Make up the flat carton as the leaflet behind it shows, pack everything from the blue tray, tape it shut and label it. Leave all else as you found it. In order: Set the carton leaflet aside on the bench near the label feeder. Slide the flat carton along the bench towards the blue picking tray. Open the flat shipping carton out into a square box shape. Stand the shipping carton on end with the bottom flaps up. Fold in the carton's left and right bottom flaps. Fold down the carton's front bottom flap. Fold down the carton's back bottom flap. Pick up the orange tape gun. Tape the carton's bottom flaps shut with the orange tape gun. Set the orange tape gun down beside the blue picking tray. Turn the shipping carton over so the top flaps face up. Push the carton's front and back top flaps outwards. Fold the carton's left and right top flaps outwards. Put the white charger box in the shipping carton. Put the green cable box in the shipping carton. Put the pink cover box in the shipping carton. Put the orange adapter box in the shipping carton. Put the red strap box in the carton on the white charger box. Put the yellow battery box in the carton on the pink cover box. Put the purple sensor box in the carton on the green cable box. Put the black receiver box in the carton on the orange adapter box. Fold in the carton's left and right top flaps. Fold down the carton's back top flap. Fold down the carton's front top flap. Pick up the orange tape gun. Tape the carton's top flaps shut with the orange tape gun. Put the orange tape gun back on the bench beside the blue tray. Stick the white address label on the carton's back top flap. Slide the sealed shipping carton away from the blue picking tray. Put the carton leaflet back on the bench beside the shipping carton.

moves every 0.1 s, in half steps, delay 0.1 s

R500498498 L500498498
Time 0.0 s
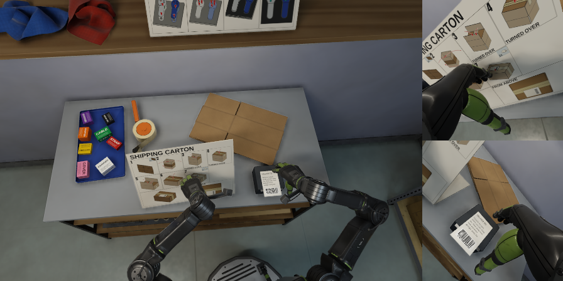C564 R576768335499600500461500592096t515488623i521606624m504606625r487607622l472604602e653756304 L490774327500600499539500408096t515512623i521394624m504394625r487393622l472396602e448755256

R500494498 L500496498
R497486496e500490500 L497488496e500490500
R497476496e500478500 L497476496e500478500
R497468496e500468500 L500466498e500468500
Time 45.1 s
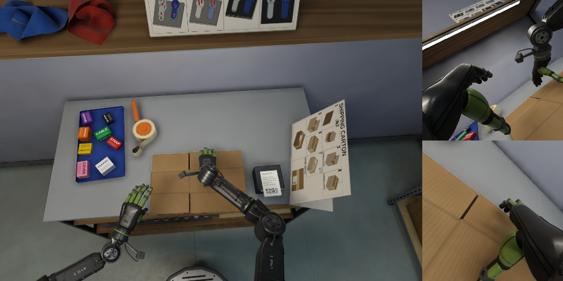C564 R496801362500600498496502600096t515464607i521630607m504630608r488631604l469625583e553744286 L440771316534557575477582448096t515512623i521394624m504394625r487393622l472396602e357746227

R513498522 L502498498 B488506501
R513498520 B489506501
R515496518 B490506501
R513498518 B491505501
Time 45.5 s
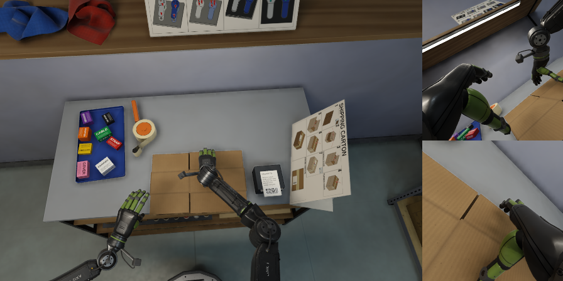C564 R496801362500600498496502600096t515464607i521630607m504630608r488631604l469625583e549744281 L438771312534557575477582448096t515512623i521394624m504394625r487393622l472396602e355746221

R510498515 B492504501
R510498513 B493504501
R510498511 B494504500
R507498509 B495503500
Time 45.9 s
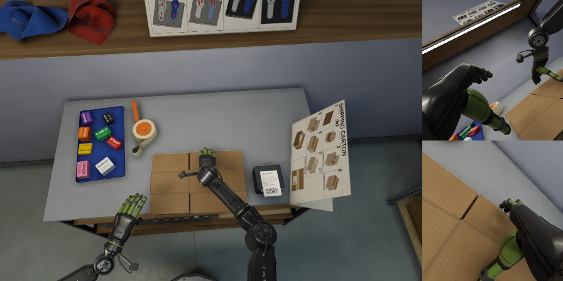C564 R495802362500600498496502600096t515464607i521630607m504630608r488631604l469625583e545743279 L436771308534557575477582448096t515512623i521394624m504394625r487393622l472396602e353746218

R507496507 B496502500
R507498505 B497502500
R504498501 B498501500
R502498500
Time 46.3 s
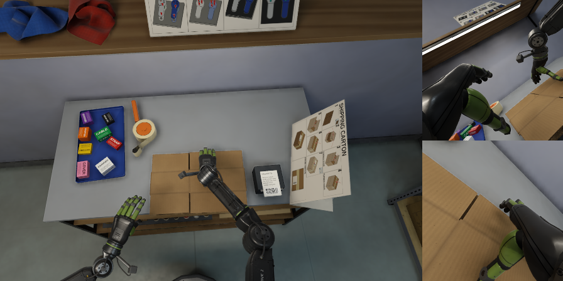C564 R496801363500600499496501600096t515464607i521630607m504630608r488631604l469625583e544743277 L435771307534557575477582448096t515512623i521394624m504394625r487393622l472396602e353746216

hold
hold
hold
hold
hold
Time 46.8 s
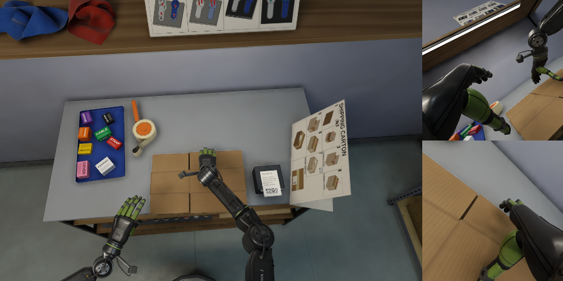C564 R496801363500600499496501600096t515464607i521630607m504630608r488631604l469625583e544743277 L435771307534557575477582448096t515512623i521394624m504394625r487393622l472396602e353746216

L544512496505500493500t500489501i500511501m500512500r500512500l500509505
L586528496510502486500
L605536497512502484500t500487501i500513501m500512500r500512500l501509504e567586547
R502500498 L605534497512500484500t500488500i500511500m500512500r500512500l501509503e575582542
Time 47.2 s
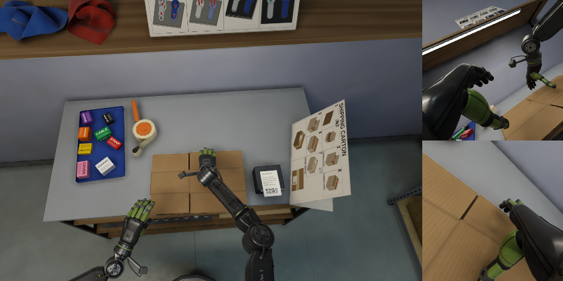C564 R496802363500600499496501600096t515464607i521630607m504630608r488631604l469625583e544743277 L453777307539548578485587454077t515499624i521407626m504406625r488406622l472406607e361758222

R499502496 L602534496510500484500t500488500i500512500m500512500r500512500l500509502e580576535
R497506492500502500500 L600534494510502486500t500488500i500510500m500512500r500512500l500510502e585570530
R497510490 L598532494512502486500t500499500i500499500m500501500r500505500l500506501e589564526
R497516490500502500500 L596532494512502484500t500490500i500504500m500502500r500505500l500506500e592556521
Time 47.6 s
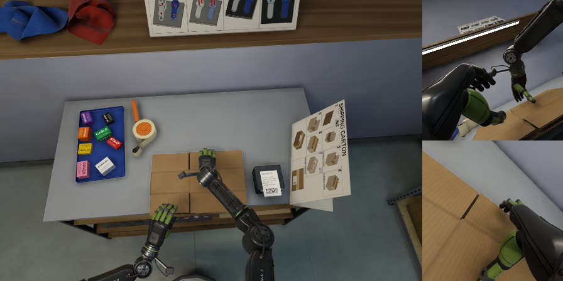C564 R495804362500600498497502600096t515464607i521630607m504630608r488631604l469625583e543744277 L475784306545537581494592462057t515489625i521416626m504417625r488418622l472416609e380774229

R497524494 L590530495510502486500t500497500i500504500m500505500r500504500l500504500e590546520
R500530498 L578526497508500489500i500504500m500505500l500503500e579534517
R502522498 L546516497t500499500i500501500m500501500
L514504498500500498500t501485498i500508499m500503499
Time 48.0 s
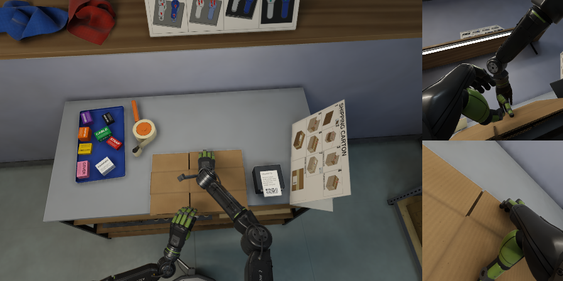C564 R495807362500600501497499600096t515464606i521630607m504632606r488631604l469625583e542746277 L489789306547529583501594466049t515484625i521420626m504421625r488422622l472420609e396782232

Lt500500499i500501500m500501500
Rt501500500m501498503 Lt500491498i500506499m500505499
Rm501498503 Lt499507501i500498500m500500501
hold
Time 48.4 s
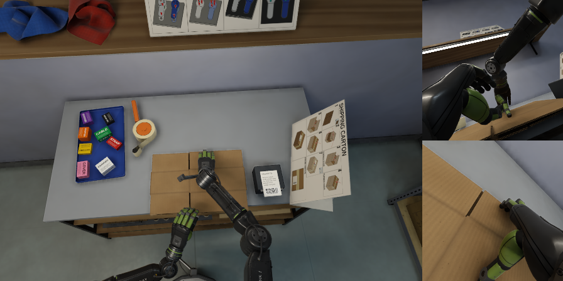C564 R494807362500600501497499600096t515463606i521630607m504632607r488631604l469625583e542746277 L488789306548530583501594466040t515479624i521425625m504424625r488422622l472420609e396782232

R503516493m501497503 L503510506m500498500
L506530515496500499500
R503518493m501497504 L511544521492500499500
R503520493m501496504 L513548522490500499500
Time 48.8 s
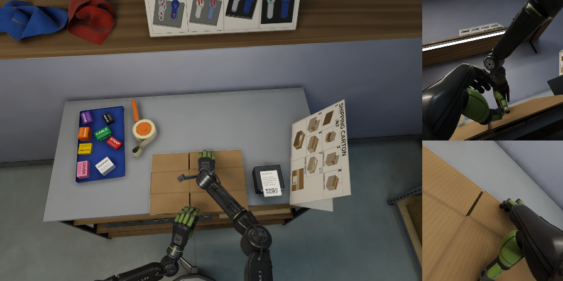C564 R494807362500600501497499600096t515463606i521630607m504632607r488631604l469625583e542746277 L490795309548532582501593463045t515483625i521423625m504422625r488422622l472420609e399782233

L508536517492500499500
Rt501501501m501496504 L503516508
L500504502
hold
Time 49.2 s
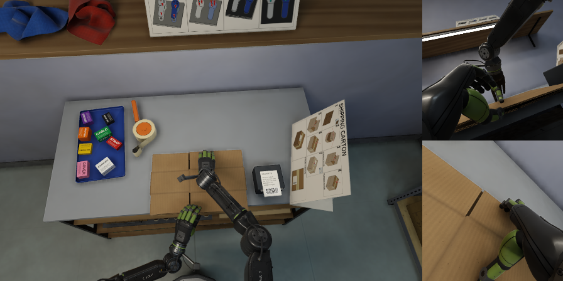C564 R494807362500600501497499600096t515463605i521630607m504631607r488631604l469625583e542746277 L491800311548535581502592460045t515483625i521423625m504422625r488422622l472420609e402783234

Rm501495504
R503522493t501501502 L500496502
R503524493m501495505 L501494508
L502492514
Rm501495505 L501496520
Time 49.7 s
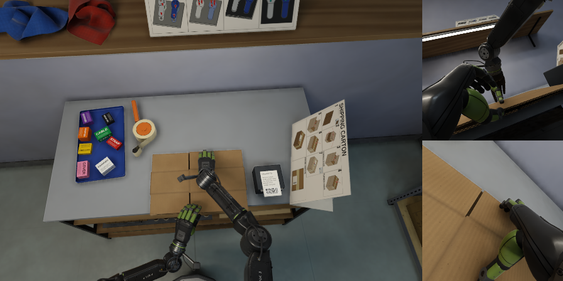C564 R494807362500600501497499600096t515463606i521630607m504631608r488631604l469625583e541746277 L491799312548535581501592460045t515483625i521423625m504422625r488422622l472420609e402783234

R503526493 L499498520
Rm501494504
Rt502502501
hold
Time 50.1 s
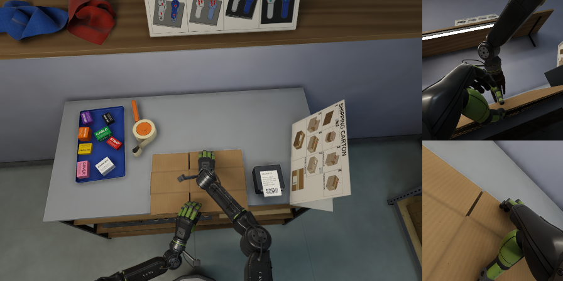C564 R494807362500600501497499600096t515463606i521630607m504632608r488631604l469625583e541746277 L491799314548535580501591459047t516485625i521423625m504422625r488422622l472420609e403782235

hold
Rm501493505 L499482510
L498462516t498498499
Rt501502503 L499452520
L497454523t498493499
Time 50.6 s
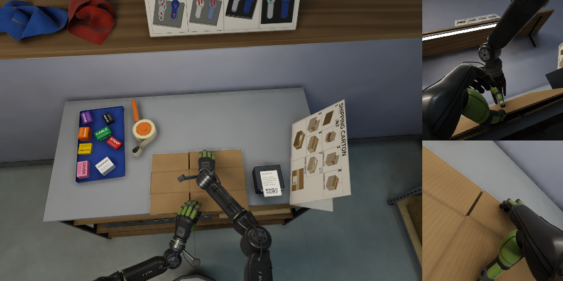C564 R495807362500600502497498600096t515463605i521630607m504632608r488631604l469625583e541746277 L491794315548536580501591459052t516490624i521423625m504422625r488422622l472420609e401781236

Rm501492505 L498454527t498490499
Rt501502502 L496454531t497486499e497480523
Rm500490505 L497454537t497484499
L497464535t497483499
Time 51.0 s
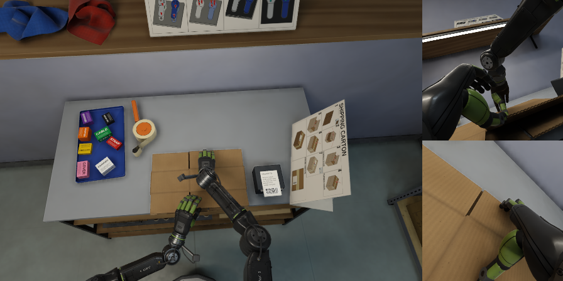C564 R495807363500600501497499600096t515464606i521630607m504633607r488631604l469625583e541746277 L491784320549536580501591458052t517489624i521423625m504422625r488422622l472420609e400778240

Rm500489506 L499490506t496484499
Rt502502502 L500518472
Rt502502502m501489506 L499532454502500502500
Rm501489506 L499538452500500500500
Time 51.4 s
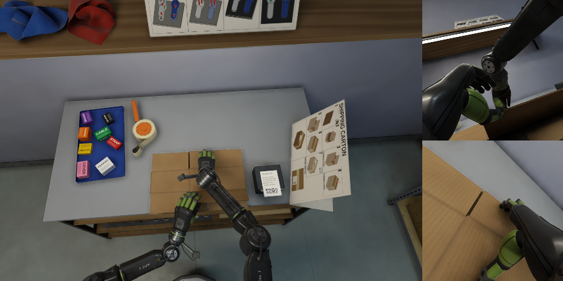C564 R494807363500600501497499600096t515463606i521630607m504632607r488631604l469625583e541746277 L491786318548536580501591459042t513480624i521423625m504422625r488422622l472420609e400780237

L500546460496500501500t501502500
Rm501488507 L501548467494500501500t502508501
L501530482t502509501
Rm501487507 L501510494
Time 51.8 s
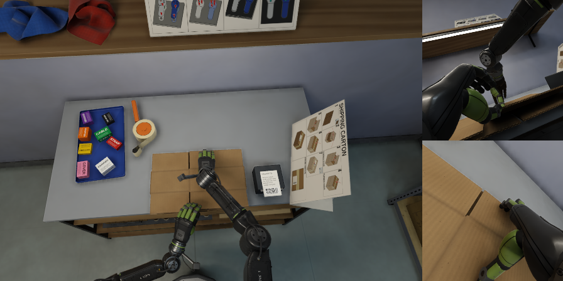C564 R494807363500600501497499600096t515463606i521630607m504632607r488631604l469625583e541746277 L491795309548538579501590456043t514481624i521423625m504422625r488422622l472420609e400783232

hold
Rt501503502m500487507
Rm500486507 L500500502t500495500i500505500m500504500r500505500l500504500
L500512516504500499500
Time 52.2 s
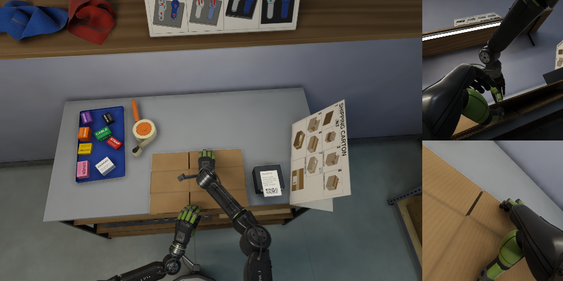C564 R494807363500600501497499600096t515464606i521630607m504632607r488631604l469625583e541746277 L491796310548538579501590457041t515481624i521425625m504424625r488424622l472422609e400783232

L501522532506498499500i500505500m500504500r500505500l500504500
L502512542500498500500t500496500i500505500m500504500r500505500l500504500
R502524488m501485508 L501498546492500499500i500504500m500504500r500505500l500505500e510486527
R502522488t501503503 L499486549486500500500t500497500i500505500m500504500r500505500
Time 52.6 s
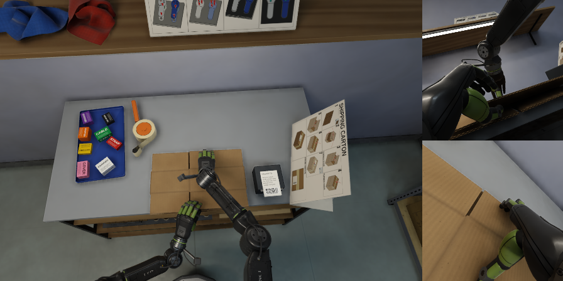C564 R494807363500600501497499600096t515464606i521630607m504632607r488631604l469625583e541746277 L491798318548538579502590456032t515477624i521431625m504428625r488430622l472426609e404781237

R502520488 L499478549484500500500t500497500i500505500m500504500r500505500l500505500
R502518488m501484508 L500472544484500500500t500501500i500505500m500504500r500505500l500505500
R502516488 L499474538488500500500i500505500m500504500r500505500l500505500
Li500505500m500504500r500505500l500505500
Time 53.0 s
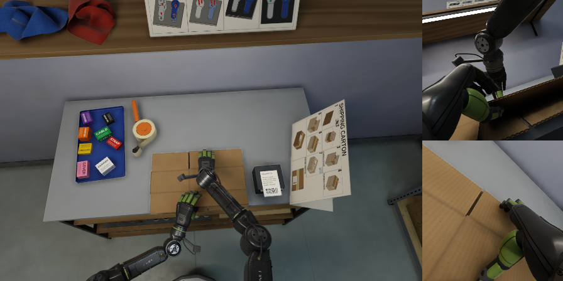C564 R494806363500600501497499600096t515464607i521630607m504631608r488631604l469625583e542746277 L491794327548547574501584446031t516481624i521436625m504433625r488436622l472432609e404778241

L499500506t499499500i500505500m500504500r500505500l500505500
Rt501501501 L498508498i500505500m500504500r500505500l500506500
L499510496i500505500m500504500r500506500l500506500
Rm500486506 L499510494i500505500m500504500r500506500l500506500
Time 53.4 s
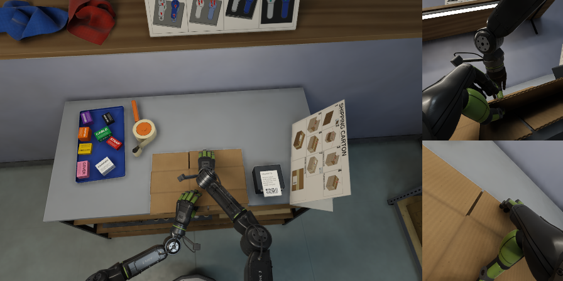C564 R494806363500600501497499600096t515465607i521630607m504630609r488631604l469625583e542746277 L491795327548547574501584446027t516483625i521443625m504439625r488443622l472440609e404779241

Rt501500501 L499510492i500505500m500504500r500506500l500506500
R503518490 L501510492i500505500m500504500r500505500l500506500
L501510492i500504500m500504500
Rt501501500m500488505 L501510490500500500500m500504500
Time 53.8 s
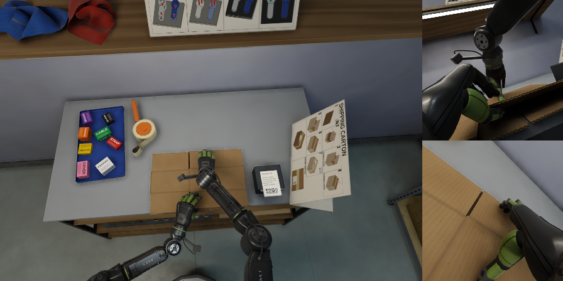C564 R494806363500600502497498600096t515464607i521630607m504629609r488631604l469625583e542746277 L491797325548547574502584446021t516481625i521448626m504443625r488449622l472446609e404780240

L501508490m500505500l501501500
L501504492m500505500
Lt500494500i500501500m500499500
Rm501489505 L500500498t500487498i500504498m500500499
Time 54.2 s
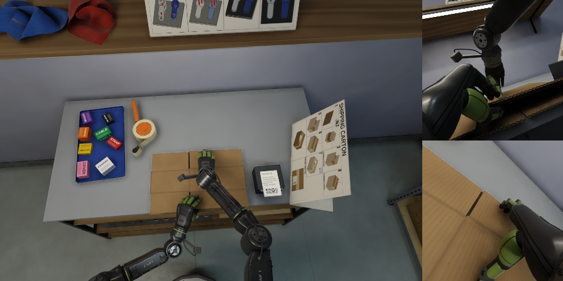C564 R494806363500600502497498600096t515464606i521630607m504629609r488631604l469625583e542746277 L492799324548547574502584446016t515479625i521449626m504448625r488449622l473447609e404780239

Lt500490500i500501500m500502500
Rm501490505 Lt500495500i500501500m500501500r500501500l500501500
Lt500488498i500504499m500501500r500504500l500504500
Rt501500500 Lt502479494i499510496m500502498
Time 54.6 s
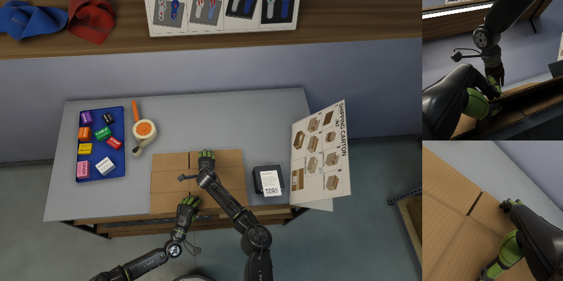C564 R494806363500600502497498600096t515464606i521630607m504629608r488631604l469625583e542746277 L492799324548547574502584446004t515469624i521453624m504448625r487451622l472449610e404780239

Rm500490505 Lt502474490i498513494m500504497
Rm500491505 Lr501505497
Lt502476492i497513494m500505499r501506497
Lt501476491
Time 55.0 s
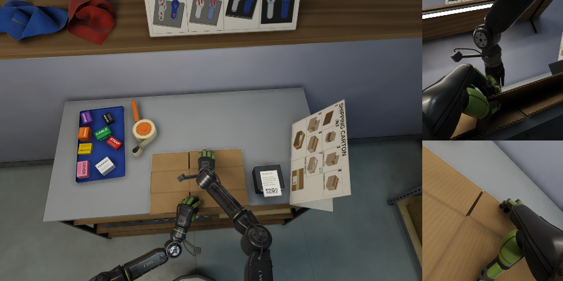C564 R494806363500600502497498600096t515464606i521630607m504629608r488631604l469625583e542746277 L491799324548547574502584446000t516467624i523455624m504452623r487452622l473451609e405780239

Lt502476491r501504498
Rm500492505 Lr501505498
Rt501499500 Lm501503498
R509502491
R519478491
R527456490t500499499
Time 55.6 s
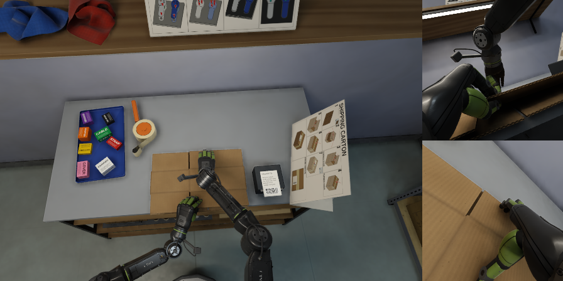C564 R495806362500600500497500600096t516463606i521630607m505628610r488631604l469625583e544745277 L492799324548547574501584446000t515467624i521455624m505452623r487452622l473451609e404780239

R529442488500500502500t499500500m499500500
R530446471510496503500m500507496
R533456451520490501500m500508495
R537466434525486503500
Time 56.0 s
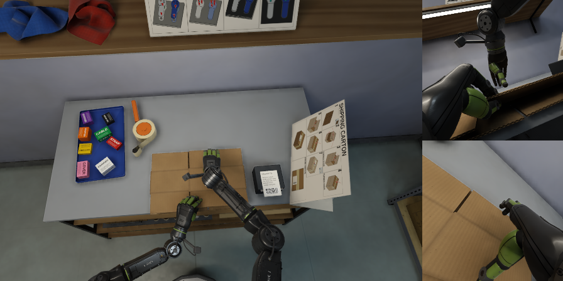C564 R503794357499600508494492599096t515463606i521630607m504628610r488631604l469625583e560743273 L491799324548547574501584446000t515467624i521454624m505452623r487452622l473451609e404780239

R538470428529484504500e606502447
R540470428531484504500
R538472426529484504500
R527478446521488503500
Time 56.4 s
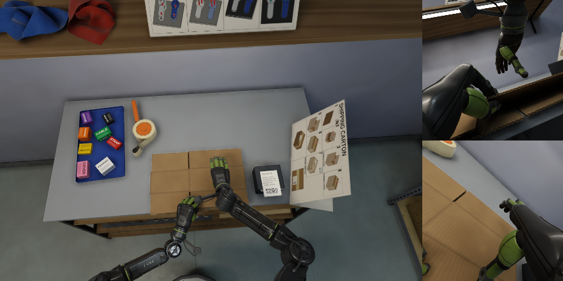C564 R512788342494595530483469594096t515463606i521630607m504630608r488631604l469625583e582744260 L492799324548547574501584446000t515467624i521454624m505452623r487452622l473451609e404780239

R510490474508494501500
hold
R496498501 Lm500504498r502506497
R496498501500500500500
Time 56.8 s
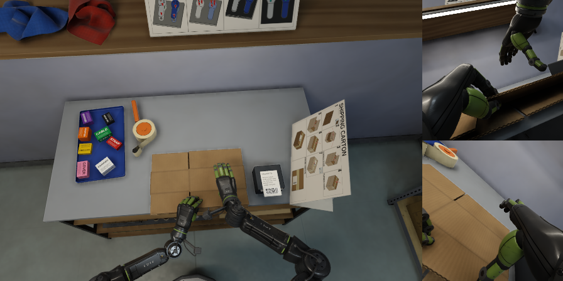C564 R513787339493594533481466592096t515463606i521630607m504630608r488631604l469625583e585744257 L492799324548547574501584446000t515467624i521454624m505452623r487452622l473451609e404780239

hold
Rt501501500
Rt520509506i501503499m500502500
Rt550542510i503507496m500509500r499503500l499500500
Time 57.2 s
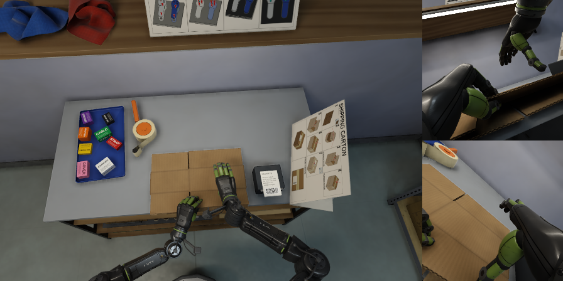C564 R513787339493594533481466592096t519465607i521631606m504630608r488631604l469625583e585744257 L492799324548547574501584446000t515467624i521455624m505453623r487452622l473451609e404780239

Rt565576497i504510493m500514499r497508498l497499501
Rt547602474i504510492m500518495r496509497l494498502
Rt503602458m501514494r496507496l492498502
Rt474572467m501508496l494499501
